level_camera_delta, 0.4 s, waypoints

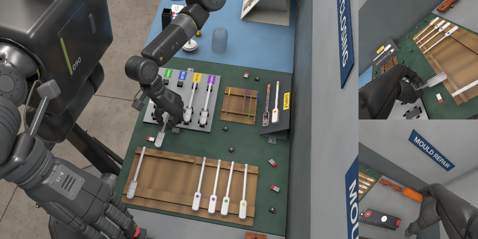R -132 609 272, 0 100 0, 93 0 -35, 96, tips 15 -12 123, 21 106 124, 4 106 125, -13 107 122, -28 104 102. L -45 1040 765, -19 98 2, -96 -19 19, 4, tips 15 -36 124, 24 -54 126, 6 -55 125, -10 -41 59, -21 -41 53. Base. Camera 1102, 0 80 60, 100 0 0

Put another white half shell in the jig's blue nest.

R500500500500500500500 L523510601497500487496t501493498i499505498m500504498r500500500l501501501 B500500500
